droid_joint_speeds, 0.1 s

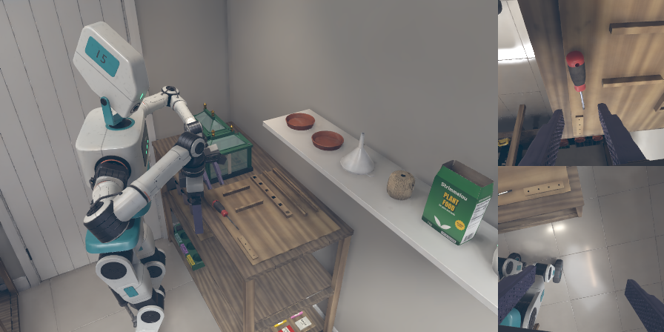R joints 158 73 -129 119 -61 106 -136, 320 -349 342, 0 0 -100, 0 -100 0, 128. L joints 79 59 -94 131 -111 46 -168, 399 74 140, 27 -56 -78, 90 43 0, 49. Torso joints 392. Base. Camera 340 -1297 1159, 12 82 -56, 99 -15 0

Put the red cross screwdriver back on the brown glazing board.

[0.00, 0.00, 0.00, 0.00, 0.00, 0.00, 0.00, 0.00, 0.08, -0.03, 0.08, 0.01, 0.13, 0.09, 0.01, 0.62, 0.000, 0.000, 0.000, 0.00]
